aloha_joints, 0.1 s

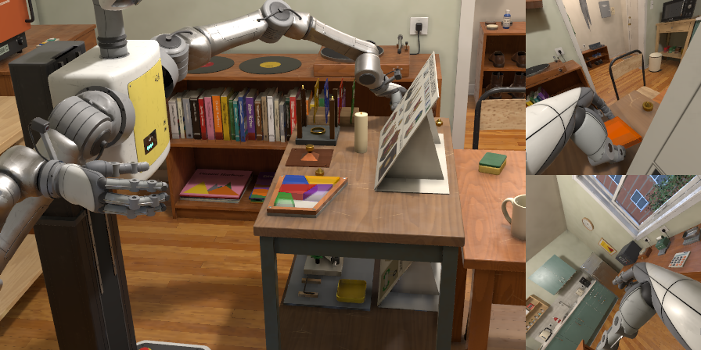R joints -30 33 81 139 -88 61 -102, 297 -464 344, 83 55 -10, 55 -84 -3, 104, tips 9 -10 133, 25 112 135, 7 113 135, -11 113 131. L joints 77 75 -116 50 -87 27 -94, 710 700 23, 37 -12 -92, -30 -95 1, 32, tips 13 -17 134, 17 -84 135, 7 -47 72, -11 -44 64. Torso joints 705. Base. Camera 716 -1454 827, -20 88 -42, 98 20 -5
[1.335, 1.304, -2.023, 0.872, -1.517, 0.466, -1.636, 0.31, 0.013, -0.017, 0.134, 0.017, -0.084, 0.135, 0.007, -0.047, 0.072, -0.011, -0.044, 0.064, -0.531, 0.574, 1.406, 2.425, -1.533, 1.071, -1.786, 1.00, 0.009, -0.010, 0.133, 0.025, 0.112, 0.135, 0.007, 0.113, 0.135, -0.011, 0.113, 0.131, 0.705, 0.000, 0.000, 0.000]

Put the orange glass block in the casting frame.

[1.336, 1.305, -2.023, 0.872, -1.518, 0.465, -1.636, 0.17, 0.013, -0.026, 0.133, 0.017, -0.075, 0.134, 0.007, -0.047, 0.069, -0.010, -0.044, 0.062, -0.531, 0.574, 1.406, 2.425, -1.532, 1.071, -1.786, 1.00, 0.009, -0.010, 0.133, 0.025, 0.112, 0.135, 0.007, 0.113, 0.135, -0.011, 0.113, 0.131, 0.705, 0.000, 0.000, 0.000]
